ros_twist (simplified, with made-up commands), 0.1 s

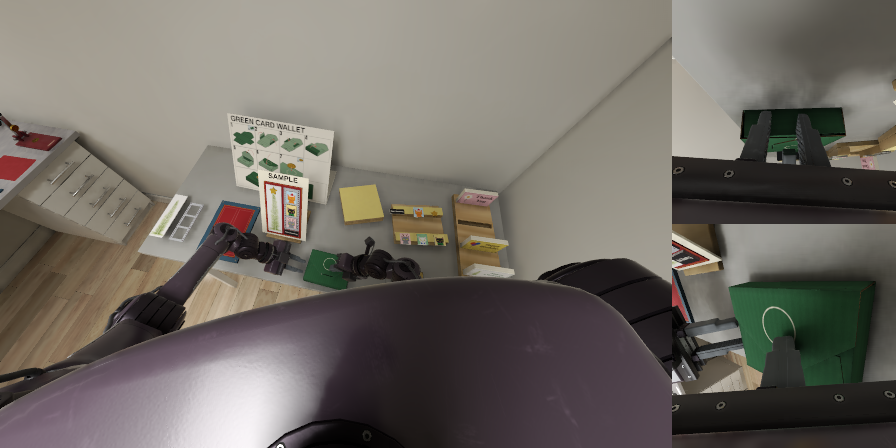R 345 -53 48, 30 58 -76, -34 -68 -65, 0. L 384 63 28, -23 -67 -70, 90 -43 12, 25. Base. Camera 116 -13 821, 46 -10 -88, -20 -98 0

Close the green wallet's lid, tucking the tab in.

right_twist: {linear: {x: -0.001, y: 0.002, z: 0.033}, angular: {x: 0.00, y: 0.00, z: 0.00}}
right_gripper: {position: 0.000}
left_twist: {linear: {x: -0.011, y: 0.010, z: 0.037}, angular: {x: 0.00, y: 0.00, z: 0.00}}
left_gripper: {position: 0.025}
cmd_vel: {linear: {x: 0.000, y: 0.000}, angular: {z: 0.00}}
